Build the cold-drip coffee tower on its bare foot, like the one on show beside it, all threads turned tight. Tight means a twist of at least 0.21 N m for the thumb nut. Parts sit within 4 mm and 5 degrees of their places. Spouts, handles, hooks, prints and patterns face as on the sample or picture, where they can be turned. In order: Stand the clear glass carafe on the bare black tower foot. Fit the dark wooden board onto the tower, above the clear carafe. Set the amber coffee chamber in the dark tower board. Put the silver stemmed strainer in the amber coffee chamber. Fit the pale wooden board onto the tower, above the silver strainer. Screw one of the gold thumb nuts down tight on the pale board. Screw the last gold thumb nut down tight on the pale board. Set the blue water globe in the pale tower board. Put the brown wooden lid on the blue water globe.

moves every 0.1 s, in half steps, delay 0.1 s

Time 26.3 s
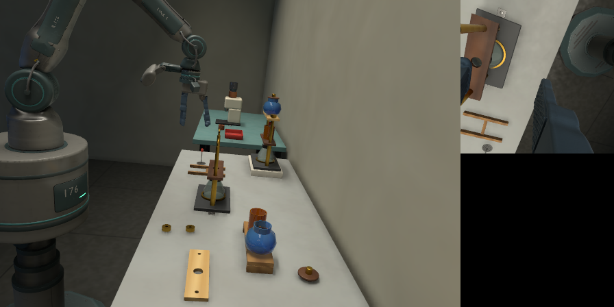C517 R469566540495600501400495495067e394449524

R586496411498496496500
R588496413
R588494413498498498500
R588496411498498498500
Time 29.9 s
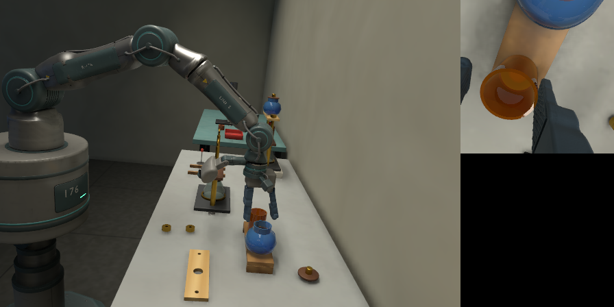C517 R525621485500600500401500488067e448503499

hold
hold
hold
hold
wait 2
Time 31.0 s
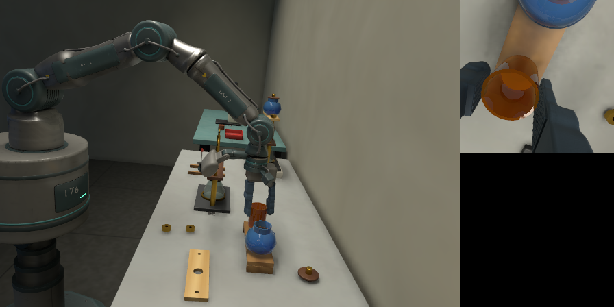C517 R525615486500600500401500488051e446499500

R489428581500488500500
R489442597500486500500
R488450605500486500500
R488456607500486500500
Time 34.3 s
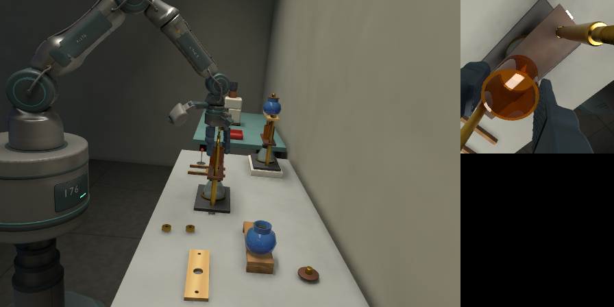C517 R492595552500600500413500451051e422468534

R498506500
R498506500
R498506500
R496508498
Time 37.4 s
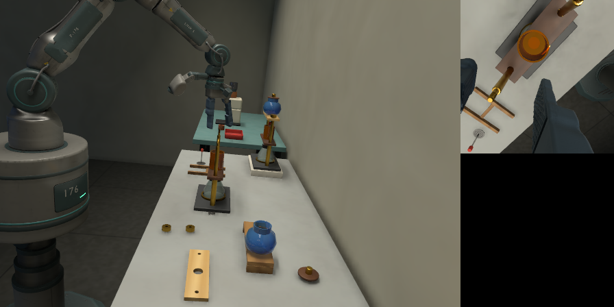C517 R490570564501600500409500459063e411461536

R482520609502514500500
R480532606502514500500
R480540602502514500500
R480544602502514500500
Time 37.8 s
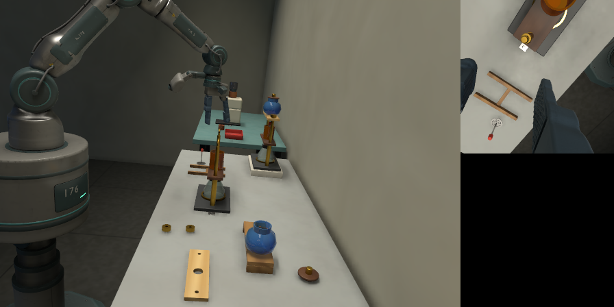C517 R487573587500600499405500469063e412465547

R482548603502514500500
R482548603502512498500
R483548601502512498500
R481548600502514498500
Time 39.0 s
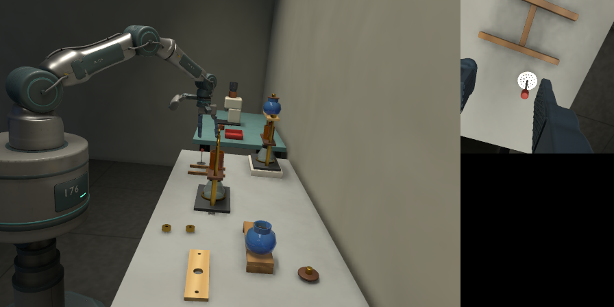C517 R478604649500600499400500497063e418503584

R494544538
R496532518
R495516506502500498500
hold
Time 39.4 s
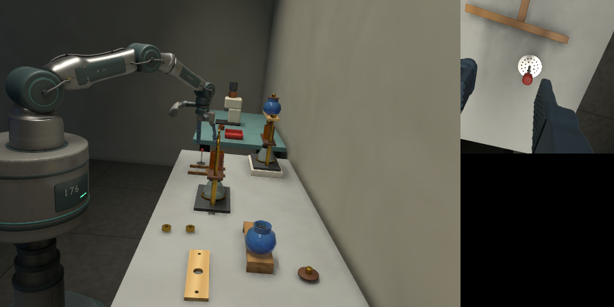C517 R477613658500600499400500501063e418517590

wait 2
R498498498
hold
R498500498500500500466
R500514500
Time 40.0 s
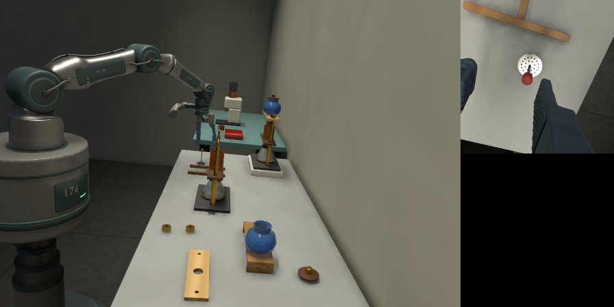C517 R477614658500600500400500501063e418517590

R504530500
R504538498
R502536498
R500526498
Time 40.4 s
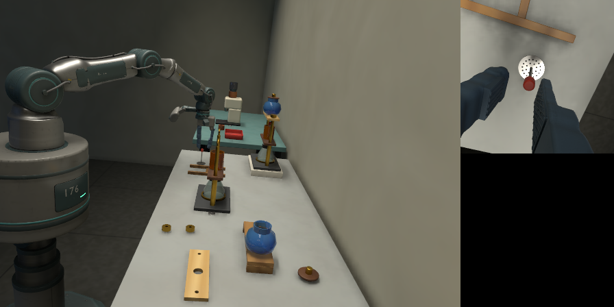C517 R478620659500600500400500501029e419522591

R500520498
hold
hold
R498496498
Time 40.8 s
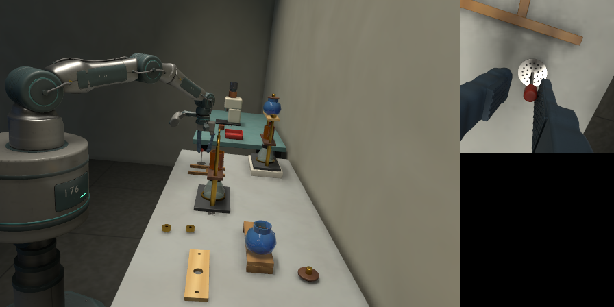C517 R478624659500600500400500501029e420525591

hold
hold
R496496498500500500477
hold
hold
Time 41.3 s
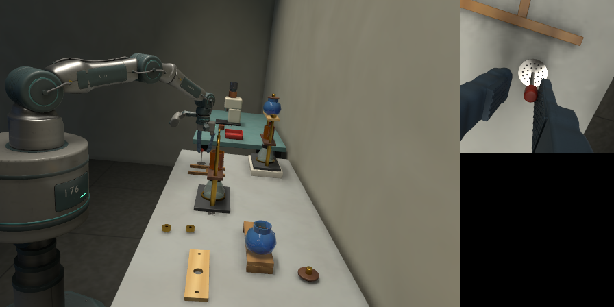C517 R478624658500600500400500501029e420525591

hold
hold
hold
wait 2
R497474494
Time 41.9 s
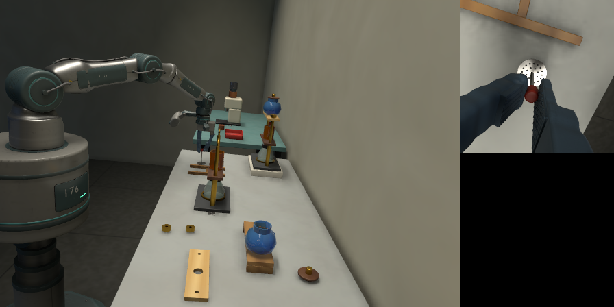C517 R478624658500600500400500501012e420525591

R498448486
R494424461
R491420433
R490424412
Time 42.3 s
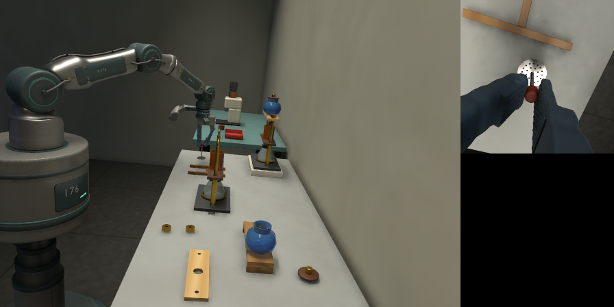C517 R478615654500600500400500501012e419516589

R489434402
R487444398
R490446396
R490446396
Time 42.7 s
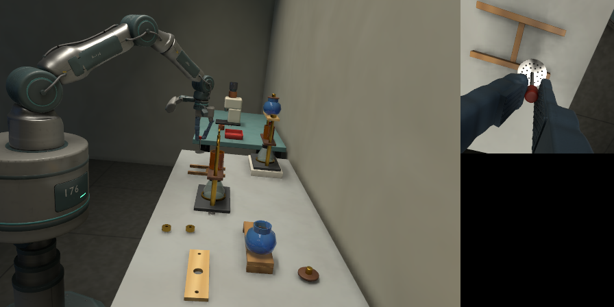C517 R476602634501600501400501501012e417492578

R490446396
R488446396
R490446396
R488446396
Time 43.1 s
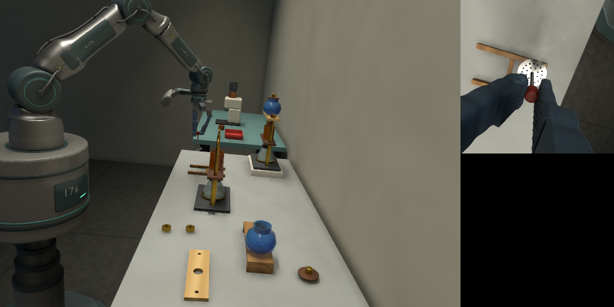C517 R474592614500600501400500501012e413476565

R490446396
R490446396
R490446396
R492446396
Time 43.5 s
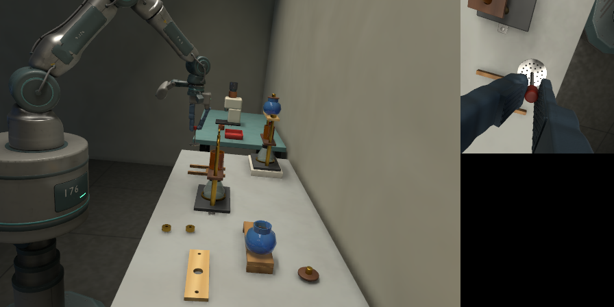C517 R472582593500600501400500501012e407464551

R494446397
R502448396
R510448396
R525452400
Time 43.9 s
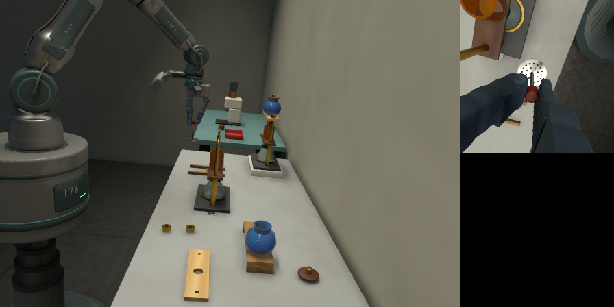C517 R471572572500600501400500501012e401455539

R543460408
R572480434
R593498464
R592518488
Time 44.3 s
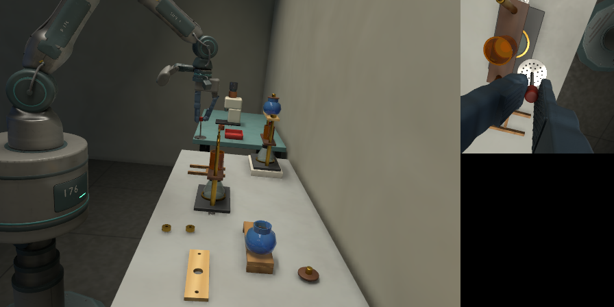C517 R481566556500600500400500501012e401454531

R575530496
R546532499
R522528498
R506516499
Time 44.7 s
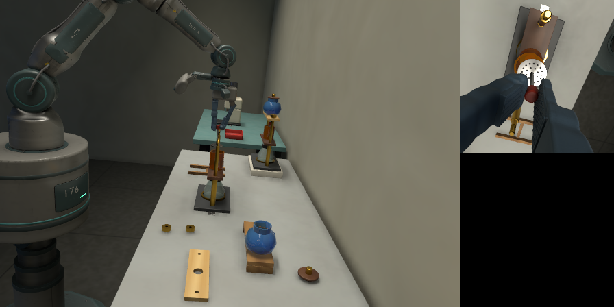C517 R495572555499600500400499501012e414462532

hold
hold
hold
R500504502500500502500
R500514502498500504500
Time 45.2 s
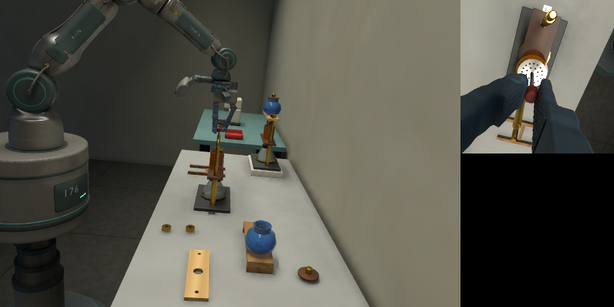C517 R496573555500600500400500501012e415463533

R500520502
R498518500
R498518500
R496522498
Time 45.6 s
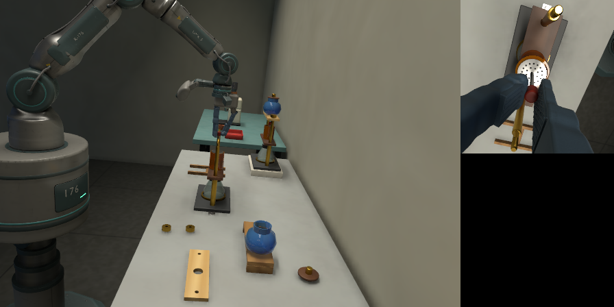C517 R496577556498600498400498501012e418465534

R498538498
R498548498
R496550500
R496538500
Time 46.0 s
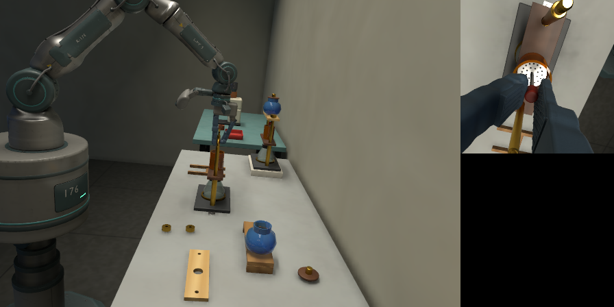C517 R496586556498600498400498501012e421468535

R496526500
R498516498
hold
hold
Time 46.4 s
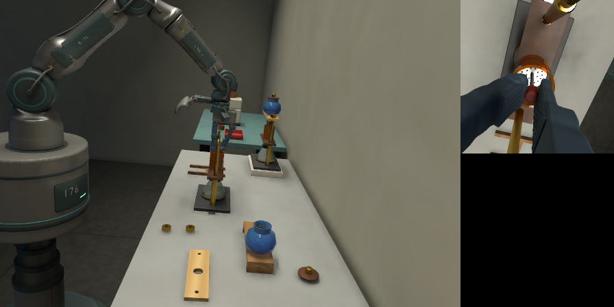C517 R496591556498600499400498501012e423470535

hold
R498500500500500500512
hold
hold
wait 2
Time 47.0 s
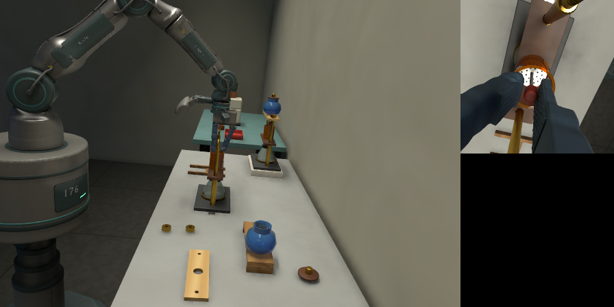C517 R496592556498600499400498501023e424471535

R496496498
hold
hold
hold
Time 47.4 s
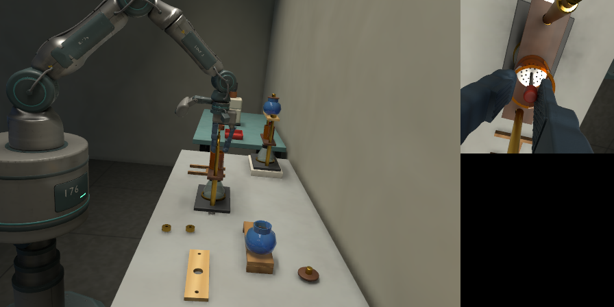C517 R496592556498600499400498501024e424470535

R494480499500500500540
R492462499500500500540
R494432495500500500540
R495412489500500500524
R495400471
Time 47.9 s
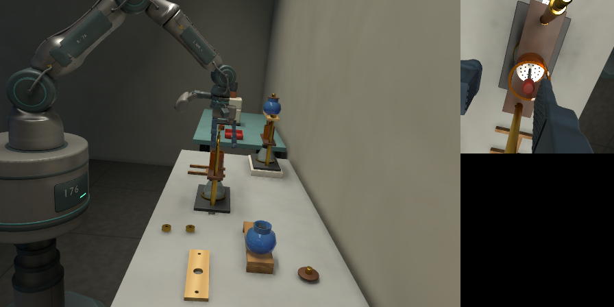C517 R495585556498600499400498501066e421468535

R493404451
R491434420500500502500
R489468400
R488506390500498504500
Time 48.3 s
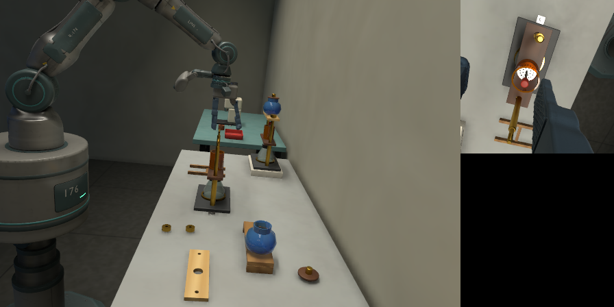C517 R494568547498600499400498501069e413460528

R488526392
R488542394
R485550398
R485556400500500502500
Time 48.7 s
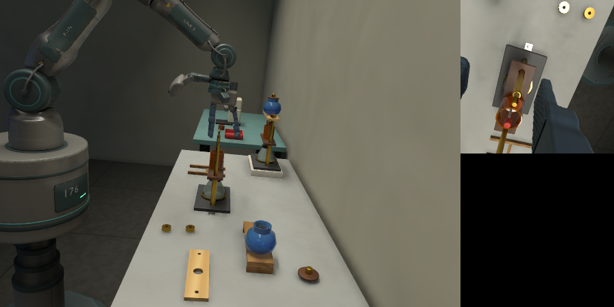C517 R492572525496600499400496500069e413459520

R487560402
R489562402
R489560404498498502500
R487560404
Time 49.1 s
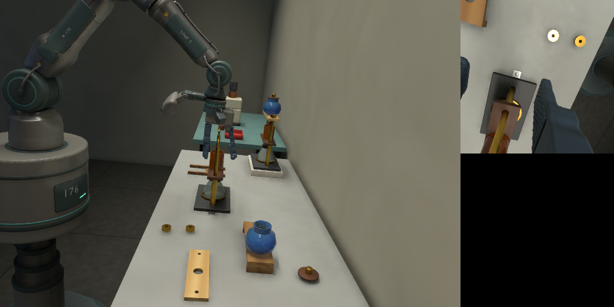C517 R490584505495600500400495500069e417462511

R489560404
R489560404500500500500
R487560404500500502500
R487560404
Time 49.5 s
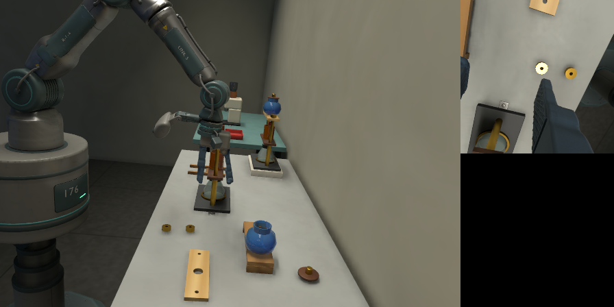C517 R488597486494600500400494499069e423468501

R489560404
R488560406500498500500
R488560406500498502500
R488562406
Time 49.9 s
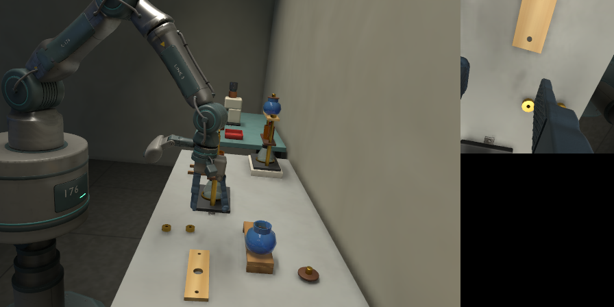C517 R486610467493600500400493498069e428477489

R490564410
R490562424498500500500
R492558443
R496546465
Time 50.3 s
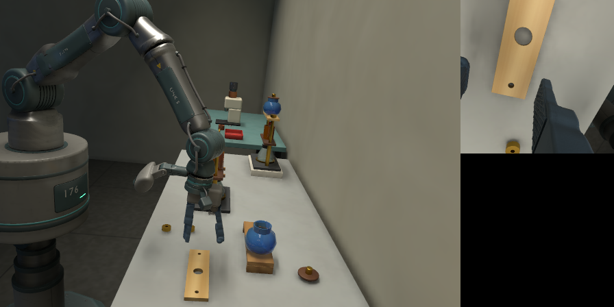C517 R483623449491600501400491498069e432488477

R498534484
R498518496
hold
hold
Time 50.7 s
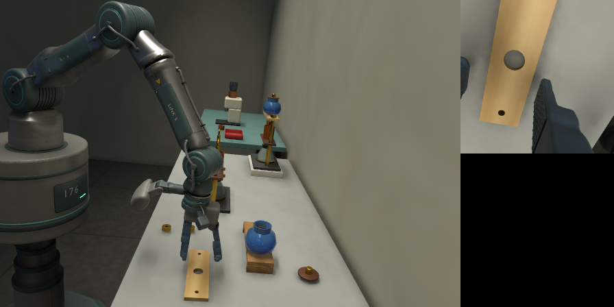C517 R483631444491600500400491497069e434494473

hold
R500496502
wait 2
R500498504
hold
